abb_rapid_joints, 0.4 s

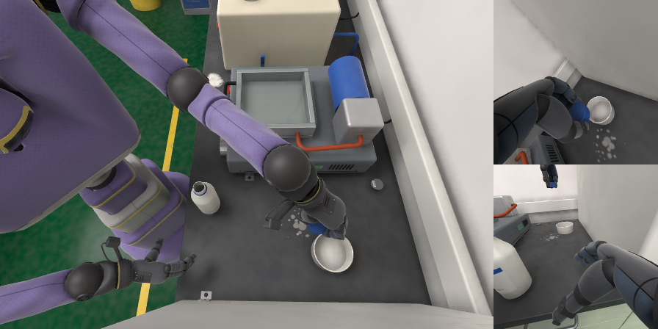R joints 51 17 -91 74 -142 14 -105, 452 59 86, -21 65 -73, 95 31 0, 83, tips 17 -11 104, 26 92 107, 7 92 107. L joints 54 15 -16 58 6 -75 29, 669 335 247, -1 -1 -100, -91 -41 1, 29, tips 17 -19 105, 26 -63 106, 7 -63 106. Torso joints 481. Camera 645 173 754, -32 28 -90, 70 71 -3
T_ROB_R: MoveAbsJ [50.6,17.3,-91.4,73.7,-141.7,14.0,-105.3], vmax, fine, tool0;
T_ROB_R: g_MoveTo 82.6;
T_ROB_R: Set_thumb [16.8,-11.1,104.0];
T_ROB_R: Set_index [26.3,92.2,106.8];
T_ROB_R: Set_middle [7.2,92.2,106.8];
T_ROB_L: MoveAbsJ [53.5,15.0,-15.9,58.3,5.5,-74.7,29.1], vmax, fine, tool0;
T_ROB_L: g_MoveTo 28.8;
T_ROB_L: Set_thumb [17.1,-18.8,105.2];
T_ROB_L: Set_index [26.3,-63.2,106.5];
T_ROB_L: Set_middle [7.2,-63.2,106.5];
Set_torso [481.1];

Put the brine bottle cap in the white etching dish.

T_ROB_R: MoveAbsJ [50.8,17.6,-91.6,73.9,-141.5,13.9,-105.3], vmax, fine, tool0;
T_ROB_R: g_MoveTo 82.1;
T_ROB_R: Set_thumb [16.8,-11.2,104.7];
T_ROB_R: Set_index [26.3,92.3,106.7];
T_ROB_R: Set_middle [7.2,92.4,106.8];
T_ROB_L: MoveAbsJ [59.0,14.0,-16.2,49.1,6.4,-70.3,26.0], vmax, fine, tool0;
T_ROB_L: g_MoveTo 13.8;
T_ROB_L: Set_thumb [20.6,-45.6,96.2];
T_ROB_L: Set_index [26.3,-44.0,99.1];
T_ROB_L: Set_middle [7.2,-53.0,103.1];
